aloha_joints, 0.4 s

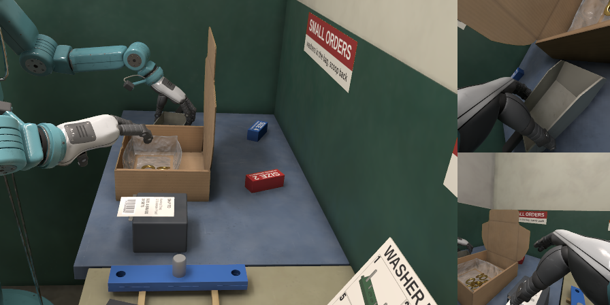R joints -14 17 35 126 84 -65 -10, 383 -295 212, 32 68 -66, 91 -2 42, 96, tips 15 -12 123, 21 106 124, 4 106 125. L joints 29 24 -22 85 23 -60 -8, 571 261 38, 8 18 -98, -92 39 -1, 84, tips 15 7 125, 21 -93 126, 4 -93 126. Torso joints 328. Base. Camera 380 -1053 561, 25 87 -42, 97 -24 7
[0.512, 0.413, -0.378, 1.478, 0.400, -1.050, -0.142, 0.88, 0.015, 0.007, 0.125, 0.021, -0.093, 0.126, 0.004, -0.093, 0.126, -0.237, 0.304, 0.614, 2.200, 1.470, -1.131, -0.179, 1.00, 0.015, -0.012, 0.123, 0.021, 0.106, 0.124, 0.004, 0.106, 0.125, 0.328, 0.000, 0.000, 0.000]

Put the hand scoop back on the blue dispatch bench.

[0.509, 0.407, -0.382, 1.456, 0.395, -1.028, -0.147, 0.90, 0.015, 0.008, 0.125, 0.021, -0.094, 0.126, 0.004, -0.094, 0.126, -0.237, 0.304, 0.614, 2.200, 1.470, -1.131, -0.180, 1.00, 0.015, -0.012, 0.123, 0.021, 0.106, 0.124, 0.004, 0.106, 0.125, 0.329, 0.000, 0.000, 0.000]
